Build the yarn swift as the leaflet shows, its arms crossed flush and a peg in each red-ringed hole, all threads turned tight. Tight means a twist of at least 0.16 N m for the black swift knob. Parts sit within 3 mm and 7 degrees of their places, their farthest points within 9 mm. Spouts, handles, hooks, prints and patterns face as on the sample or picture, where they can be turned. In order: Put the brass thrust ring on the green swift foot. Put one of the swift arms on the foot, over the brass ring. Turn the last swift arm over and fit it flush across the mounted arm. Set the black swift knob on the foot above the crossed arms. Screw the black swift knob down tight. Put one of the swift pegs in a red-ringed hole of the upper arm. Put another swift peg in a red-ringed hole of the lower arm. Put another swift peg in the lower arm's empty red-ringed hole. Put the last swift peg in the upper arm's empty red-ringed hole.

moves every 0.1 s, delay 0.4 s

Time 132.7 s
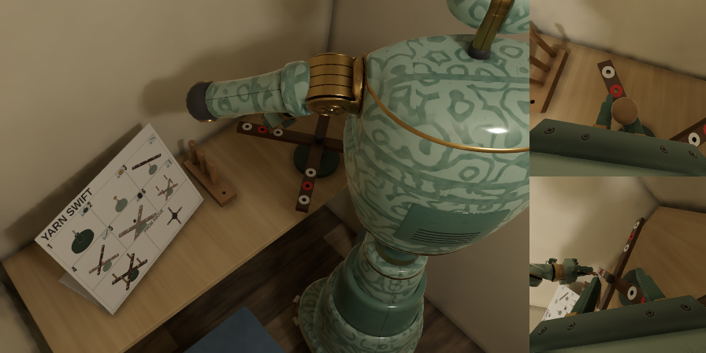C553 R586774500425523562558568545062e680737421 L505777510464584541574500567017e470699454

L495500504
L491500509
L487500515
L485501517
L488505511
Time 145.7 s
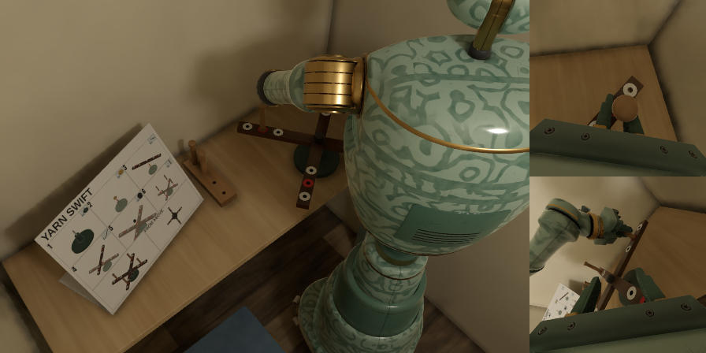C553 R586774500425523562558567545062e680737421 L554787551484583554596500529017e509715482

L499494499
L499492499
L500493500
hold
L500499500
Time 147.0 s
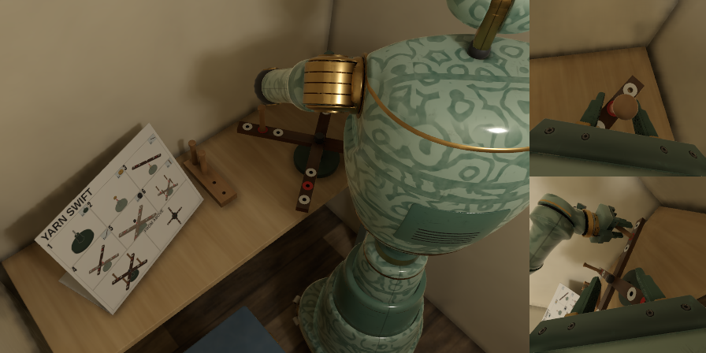C553 R586774500425523562558568545062e680737421 L554784551484583553596500529046e508714482

L501478485
L500472478500499500500
L493474469500497500500
L484480462500496500500
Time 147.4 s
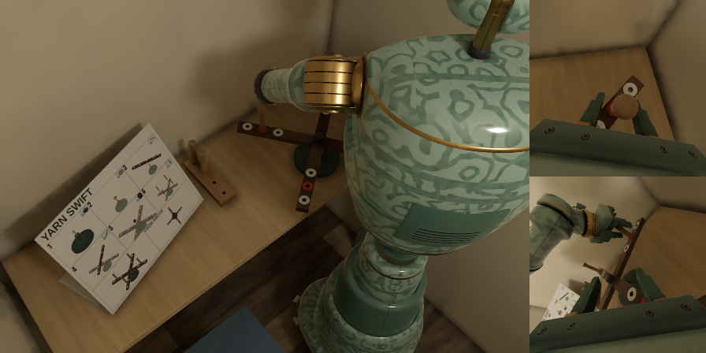C553 R586774500425523562558568545062e680737421 L554783550484583553596500529046e507714482

L474492458500495501500
L467502457500494501500
L463508458500494500500
L461511460500494500500
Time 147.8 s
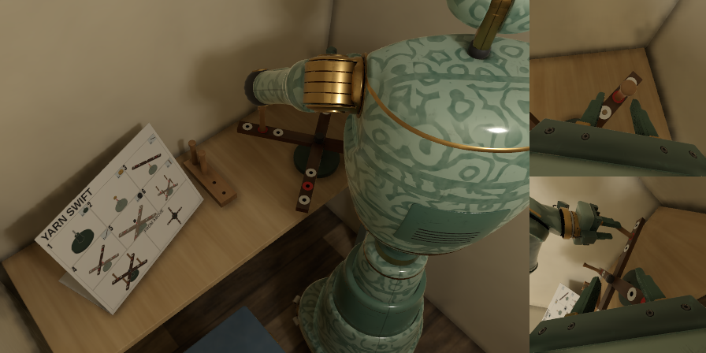C553 R586774500425523562558568545062e680737421 L553773541483583553595499530046e500712479

L458512462500493500500
L456511465500493501500
L455510467499494501500e472479477
L454510469499494500500e474475478
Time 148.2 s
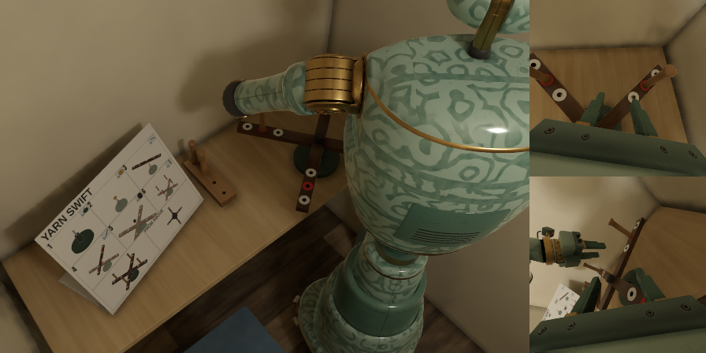C553 R586774500425523562558568545062e680737421 L541772523479583552593500538046e487711467

L452510471500493500500e476474477
L452509473500493500500
L451508475500494500500
L449508477500494500500
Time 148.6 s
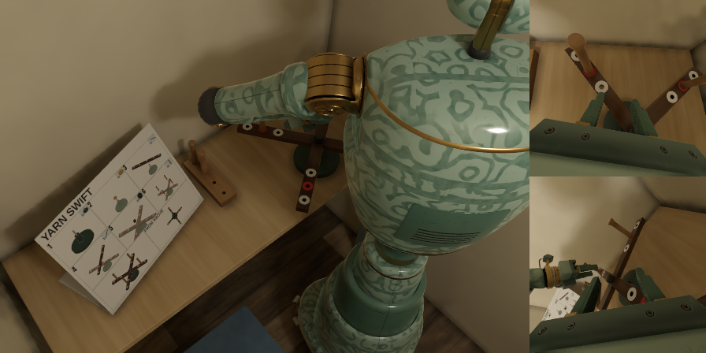C553 R586774500425523562558568545062e680737421 L522776508474582550589500546046e474705456

L448508479500494501500
L447508481500494501500
L447507483500494500500
L448507484500494500500
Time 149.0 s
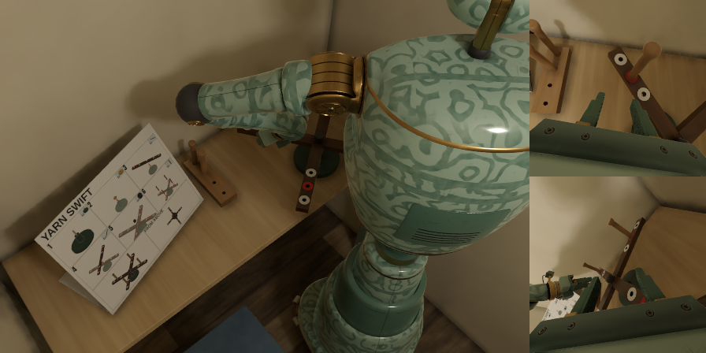C553 R586774500425523562558568545062e680737421 L501780496469582548584500554046e465693446

L454506486500494500500
L461504489499495500500
L473502493499497500500
L484501496
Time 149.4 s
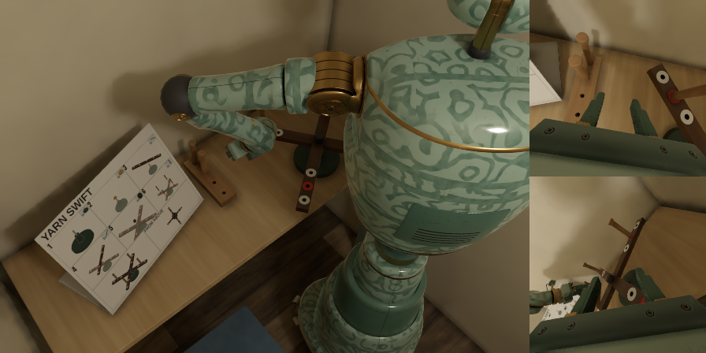C553 R586774500425523562558568545062e680737421 L478784487465582545579500562046e460682440

L492501498500499501500
L496501499
L498500499
hold
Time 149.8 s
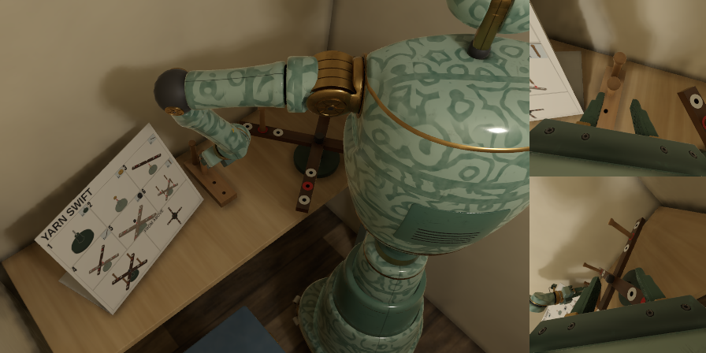C553 R586774500425523562558568545062e680737421 L461786483462582543574500567046e458676438

hold
hold
L498506502
L495513505
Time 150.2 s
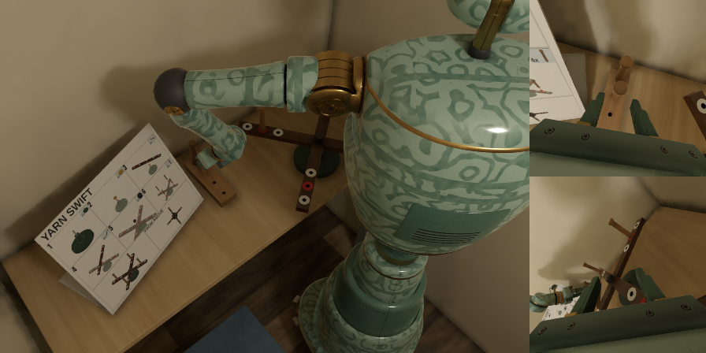C553 R586774500425523562558568545062e680737421 L459786482461582542574500567046e458676438

L492522509
L490527511
L491525510
L493518507
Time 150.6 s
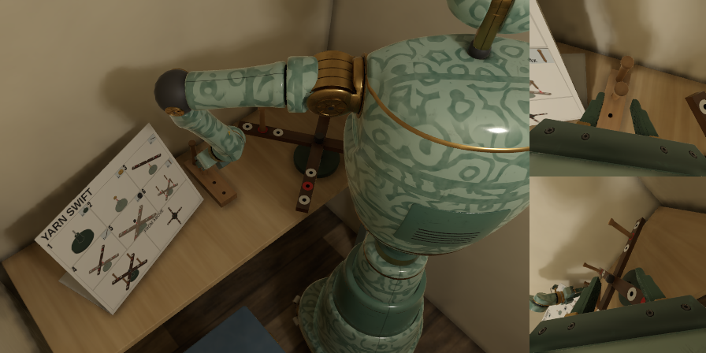C553 R586774500425523562558568545062e680737421 L458788483461582542574500567046e458677438

L496511504
L498506503
L499503502
L499502500
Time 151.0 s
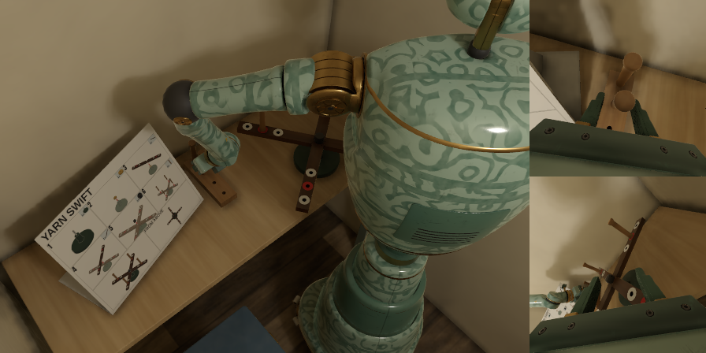C553 R586774500425523562558567545062e680737421 L454798487461582542574500568046e461686440

hold
hold
L500499500
hold
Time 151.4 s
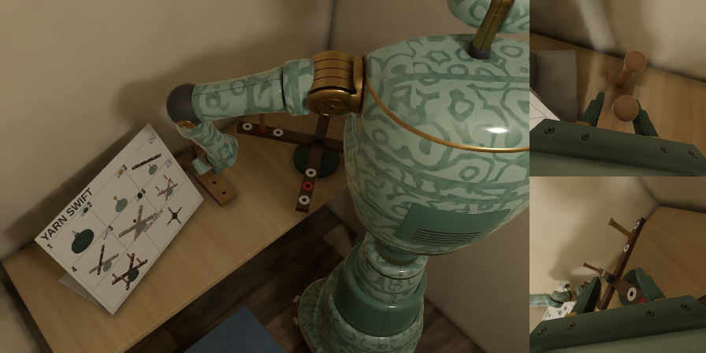C553 R586774500425523562558568545062e680737421 L453801488461582542574500568046e462689441

hold
hold
L500500500500500500460
L500500500500500500460
L501500500500500500464
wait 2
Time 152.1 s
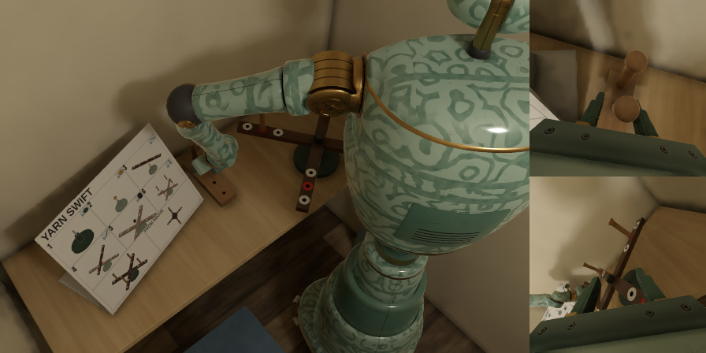C553 R586774500425523562558568545062e680737421 L453801488461582542574500568046e462690441

hold
L500495500
L500488500
L499481500
L500476499
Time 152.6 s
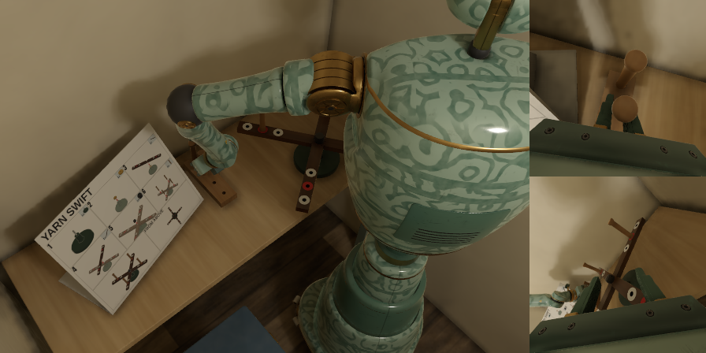C553 R586774500425523562558568545062e680737421 L453801488461582542574500568017e462690441

L502476499500503500500
L504480499500507500500
L507486499500511499500
L510491497500515499500
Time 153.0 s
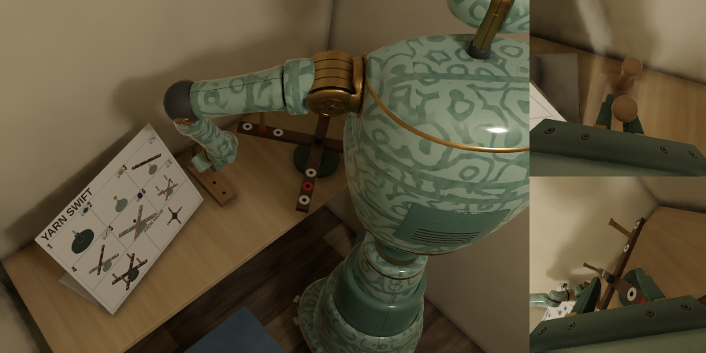C553 R586774500425523562558568545062e680737421 L453797488461582542574501568017e461686440

L513494496501518500500
L515496496501519500500
L517497494500519500500
L521497492500519500500
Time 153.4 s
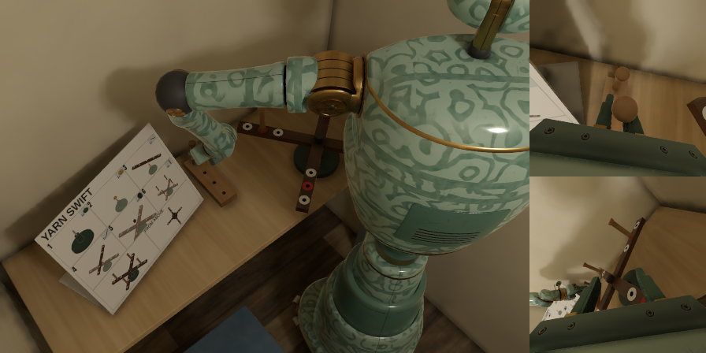C553 R586774500425523562558568545062e680737421 L455788488465582545580500560017e458677438

L524495491500519500500
L527493489500519500500
L529493488500519499500
L532493487500519499500
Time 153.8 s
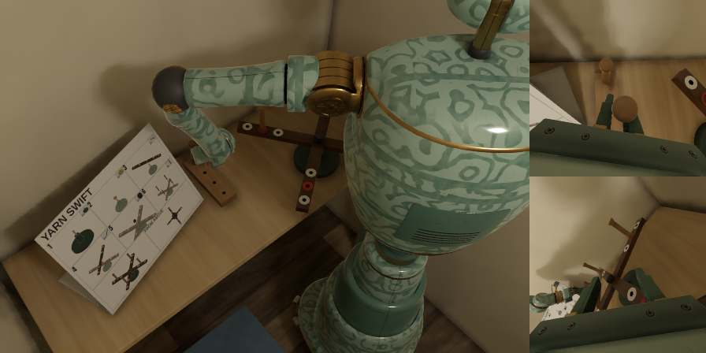C553 R586774500425523562558568545062e680737421 L461786486479582553593500536017e458674437

L534492486500519500500
L536491485501519500500
L538490483501519499500
L540489481500519499500
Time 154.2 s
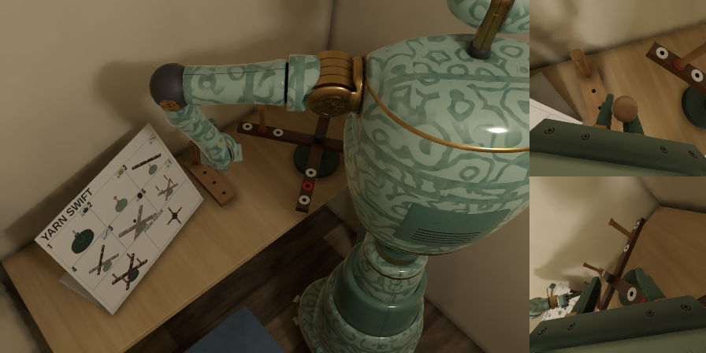C553 R586774500425523562558568545062e680737421 L473784481495582557600500508017e457671436

L543489481500519500500
L546488479500519500500
L549487477500519499500
L550487477500519499500
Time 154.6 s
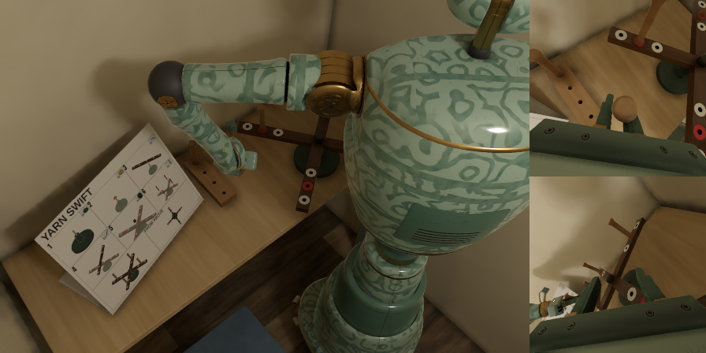C553 R586774500425523562558568545062e680737421 L488780475512582556598500480017e457668435

L549490477500518499500
L545496479500516500500
L536502483500512500500
L523507489500508499500
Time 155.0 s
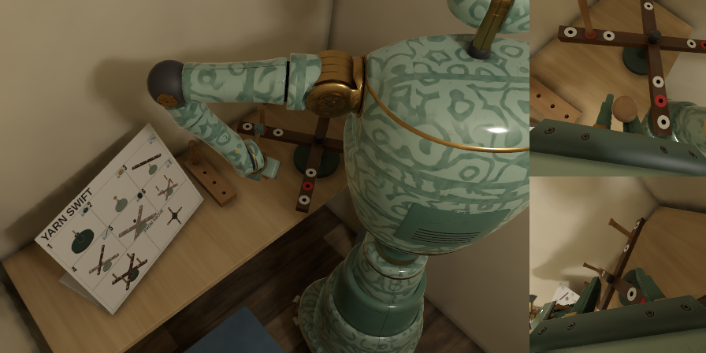C553 R586774500425523562558568545062e680737421 L508775466527582551588500453017e457668434

L511509494500505499500
L504507498
L501505499
hold
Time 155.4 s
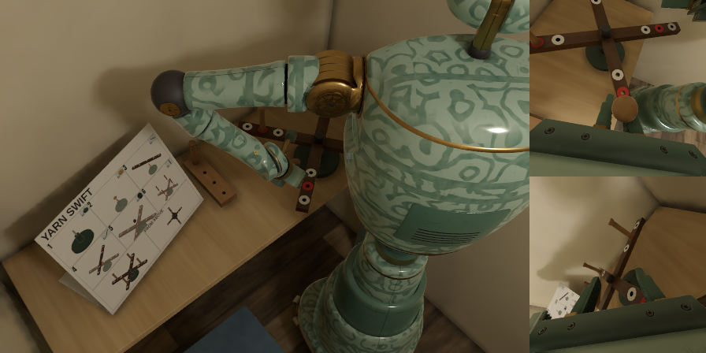C553 R586774500425523562558568545062e680737421 L527774457537582543575500434017e458675434

L500501500
hold
hold
hold
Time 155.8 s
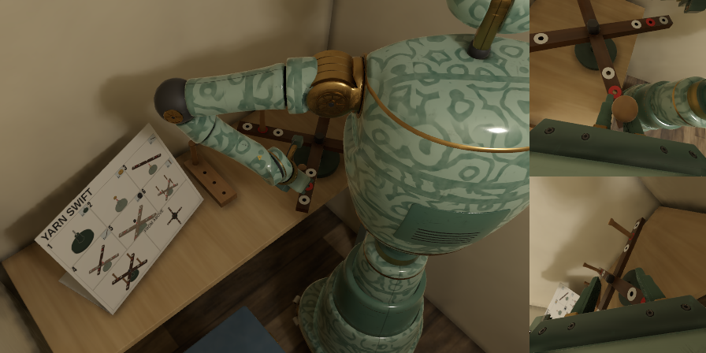C553 R586774500425523562558568545062e680737421 L530777455540582541572500431017e458679434

L504499505
L509499511e502506508
L513500515e503510508
L514501518
L510505512
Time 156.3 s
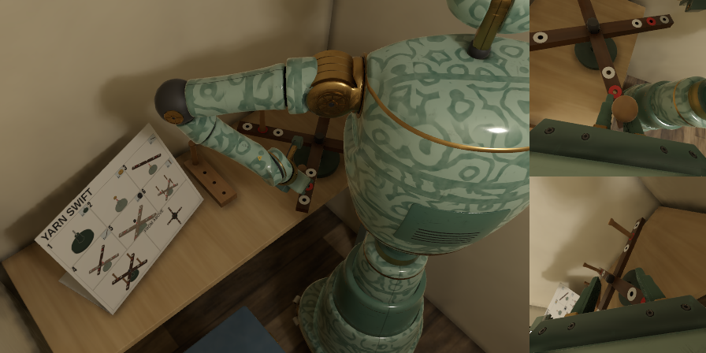C553 R586774500425523562558568545062e680737421 L530777455540582541572500431017e458680434

L505508507
L502509502
L500510500
L500510500
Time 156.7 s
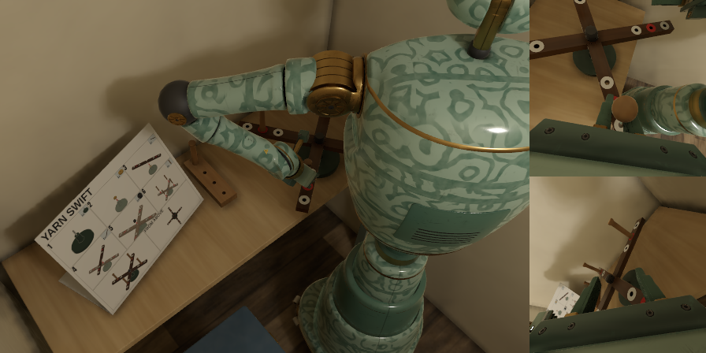C553 R586774500425523562558568545062e680737421 L534777461540582541572500431017e460684437

L500510500
L500511500
L500512500
L499512501
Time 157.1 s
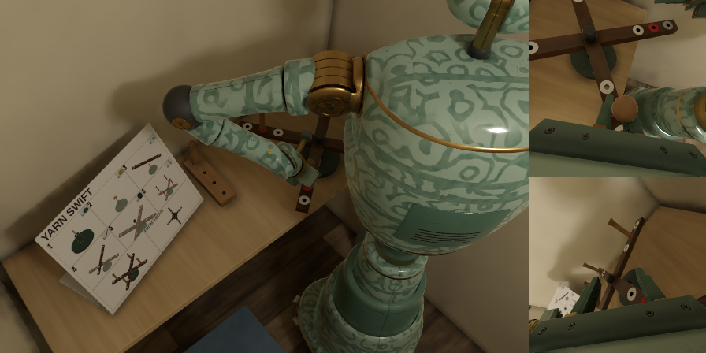C553 R586774500425523562558568545062e680737421 L536781463540582541572500431017e461688438

L499511501
hold
L500506501
hold
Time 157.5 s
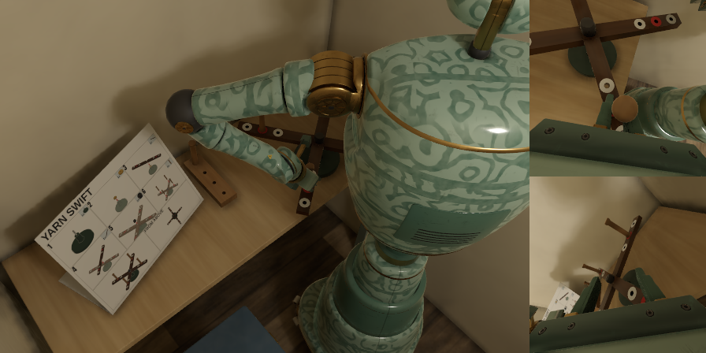C553 R586774500425523562558568545062e680737421 L536785463540582541572500431017e462691438

hold
L499501501
L499496501
L499493501
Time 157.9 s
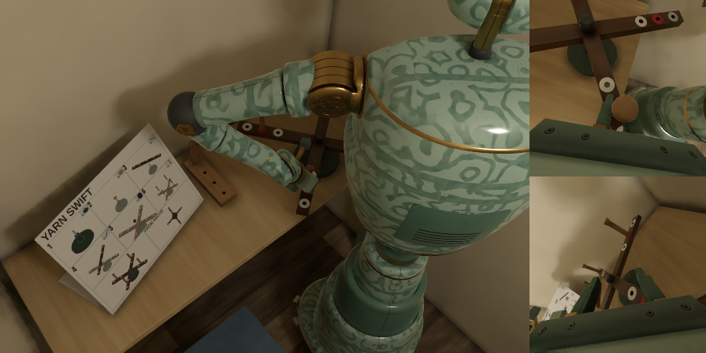C553 R586774500425523562558568545062e680737421 L536787463540582542572500431017e462692438

L500491501
hold
L501497500
hold
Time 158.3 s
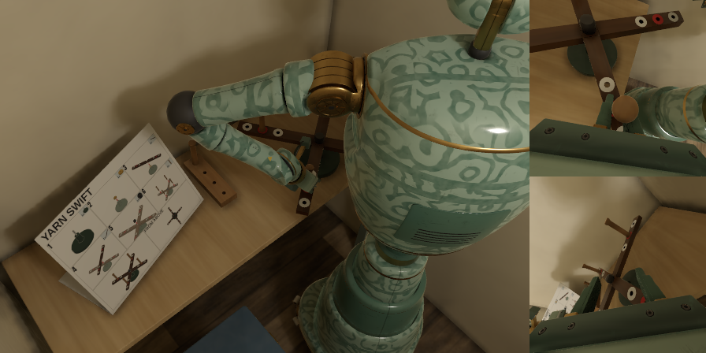C553 R586774500425523562558568545062e680737421 L536786463540582541572500431017e462691438

hold
L500500500500500500529
hold
hold
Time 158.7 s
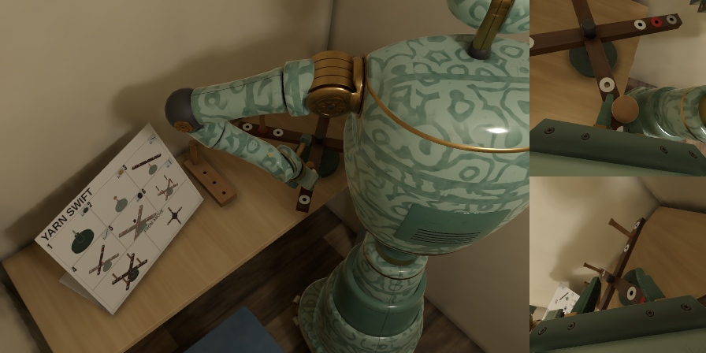C553 R586774500425523562558568545062e680737421 L536784463540582541572500431017e462689438

hold
L499499499
L497493497
L495487495
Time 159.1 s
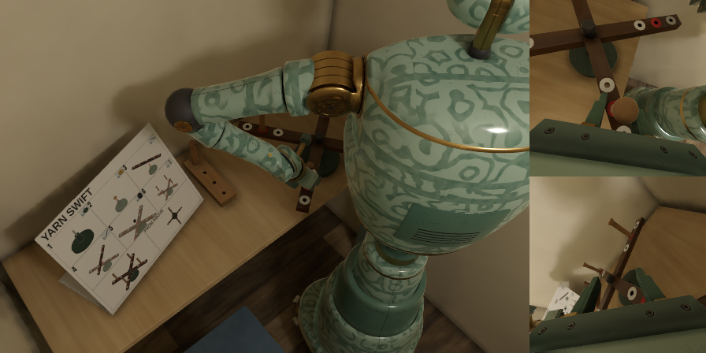C553 R586774500425523562558568545062e680737421 L536784463540582541572500431046e462689438

L490481492500499500500
L485478490500497500500
L479484491500494500500
L473494495500491500500
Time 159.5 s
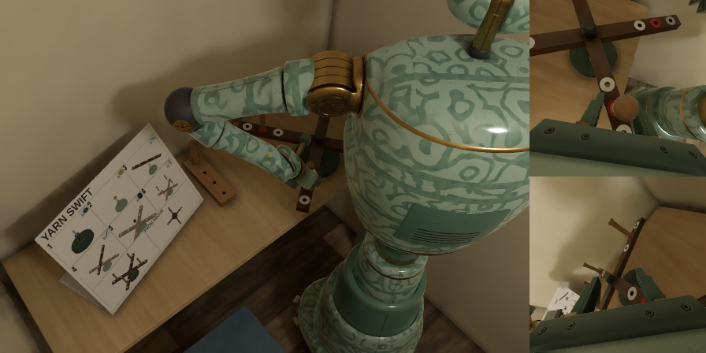C553 R586774500425523562558568545062e680737421 L535783463540582541572500431046e461688437

L467507501500487500500
L464517505500484500500
L463524507500482500500
L464527509500481501500
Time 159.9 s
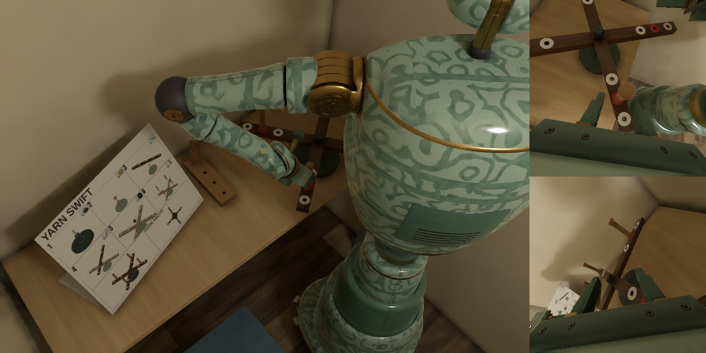C553 R586774500425523562558568545062e680737421 L529775459538582543575500434046e458678435

L465526510500481501500
L466522510500481500500
L467519511500481500500
L468516512500481501500
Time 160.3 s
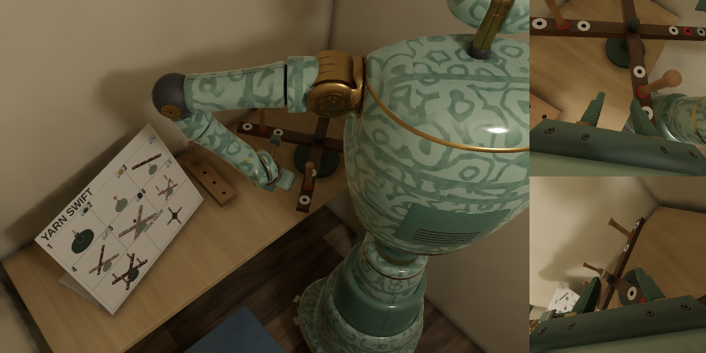C553 R586774500425523562558568545062e680737421 L514781461527582550588500453046e458677434

L469514512500480501500
L469511513500481501500
L470509513500481501500
L471507514500481500500
